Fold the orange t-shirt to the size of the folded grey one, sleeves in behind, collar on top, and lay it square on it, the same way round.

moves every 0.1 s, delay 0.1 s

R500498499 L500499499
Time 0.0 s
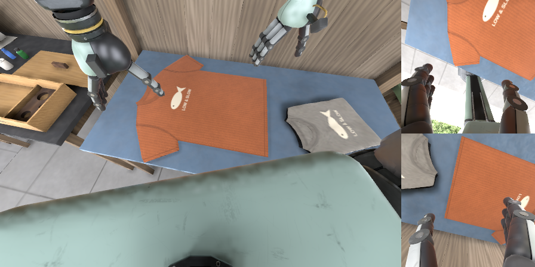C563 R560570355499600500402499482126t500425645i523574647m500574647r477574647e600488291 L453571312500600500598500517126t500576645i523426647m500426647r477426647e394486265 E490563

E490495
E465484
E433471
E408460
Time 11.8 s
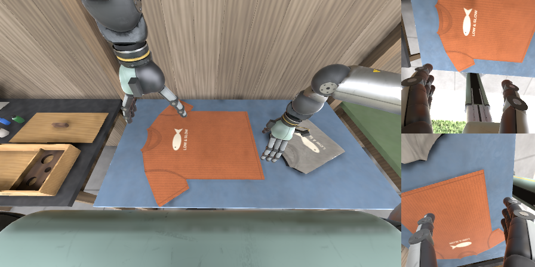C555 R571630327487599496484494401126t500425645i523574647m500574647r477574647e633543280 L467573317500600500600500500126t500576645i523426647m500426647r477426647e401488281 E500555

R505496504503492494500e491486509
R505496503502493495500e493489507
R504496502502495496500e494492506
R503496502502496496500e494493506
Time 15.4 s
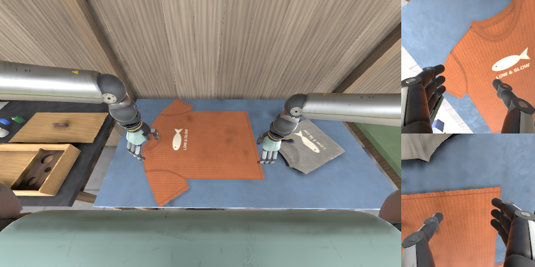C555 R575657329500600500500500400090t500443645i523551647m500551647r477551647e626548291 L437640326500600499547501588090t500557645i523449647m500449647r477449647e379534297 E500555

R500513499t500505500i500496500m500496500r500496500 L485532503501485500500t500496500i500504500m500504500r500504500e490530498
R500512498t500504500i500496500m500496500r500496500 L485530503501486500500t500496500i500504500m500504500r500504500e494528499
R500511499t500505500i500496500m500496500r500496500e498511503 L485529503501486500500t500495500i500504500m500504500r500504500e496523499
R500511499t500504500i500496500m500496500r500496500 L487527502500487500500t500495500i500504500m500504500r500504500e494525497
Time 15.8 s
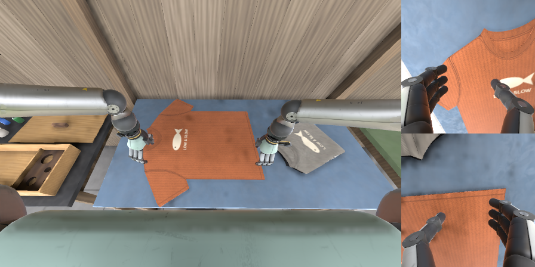C555 R575663329500600500500500400081t500448645i523546647m500546647r477546647e626552292 L431655328500600500526500597081t500553645i523454647m500454647r477454647e376545296 E500555

R501511498t500505500i500496500m500496500r500496500 L488525502500487500500t500495500i500504500m500504500r500504500e495524497
R501509499t500504500i500496500m500496500r500496500 L488524502501488500500t500496500i500504500m500504500r500504500
R500508499t500504500i500496500m500496500r500496500 L490522502501490500500t500496500i500505500m500504500r500504500
R500508498t500504500i500496500m500496500r500496500 L491519501500491500500t500496500m500504500r500504500
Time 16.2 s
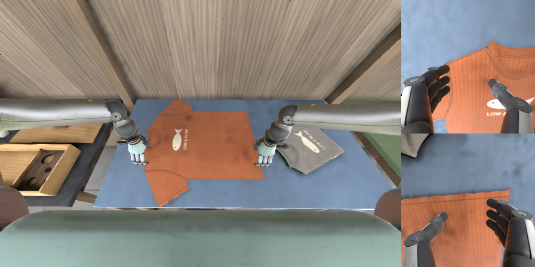C555 R575668329500600500500500400073t500452645i523542647m500542647r477542647e625554292 L426665329500600500510500599073t500548645i523458647m500458647r477458647e375553295 E500555

R500506499t500504500 L492515501500492500500t500496500
Rt500504500 L495508500t500496500
Rt500505500 Lt500495500
Ri500497500m500497500r500497500 L500498499i500503500m500503500r500503500
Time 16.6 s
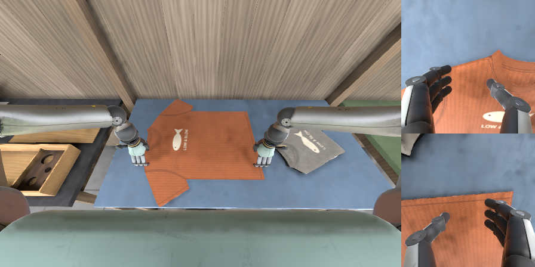C555 R575671329500600500500500400066t500456645i523539647m500539647r477539647e624556293 L424671330500600500501500600066t500544645i523460647m500461647r477461647e374557295 E500555

Rt500509500i500495500m500495500r500495500 Lt500492499i500505499m500505499r500505499
Rt500501500i500499500m500499500r500499500 Lt500499500i500501500m500500499r500500499
Ri500502500m500502500r500502500 Li500498500m500498500r500498500
R501499500t500498500 L500498499t500502500
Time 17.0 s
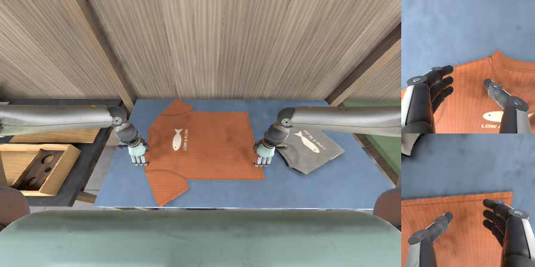C555 R575671329500600500500500400059t500460645i523537647m500537647r477537647e624556293 L424671330500600500501500600060t500540645i523463646m500462646r477462646e374557295 E500555

L501497499
hold
L500498499
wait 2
R499503499 L501503499
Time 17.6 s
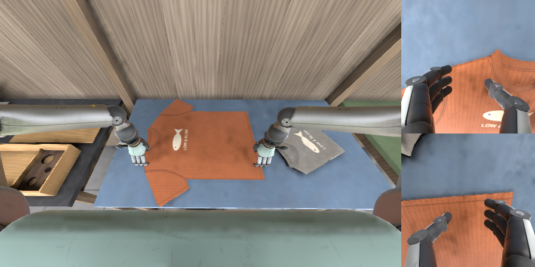C555 R575671329500600500500500400061t500460645i523539647m500539647r477539647e624556293 L424670330500600500501500600062t500541645i523461646m500461646r477461646e374556295 E500555

R499507500 L503507499500499500500
R499509500 L504510499
R498510501 L504511500
R498510500 L504510499
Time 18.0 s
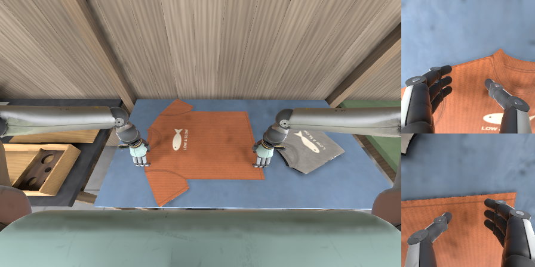C555 R575674330500600500499500400061t500460645i523539647m500539647r477539647e623558295 L425674330500600500500500600062t500541645i523461646m500461646r477461646e376559297 E500555

R499507500 L503508499
R500503500 L501504499501500500500
hold
R499499499
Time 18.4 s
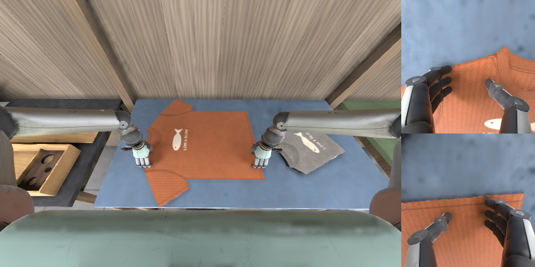C555 R574677330500600500499500400061t500460645i523539647m500539647r477539647e622560295 L426677330500600500500500600062t500541645i523461646m500461646r477461646e377561297 E500555

hold
hold
hold
R500500499 L500500499
R500502499e498507501 L500502499
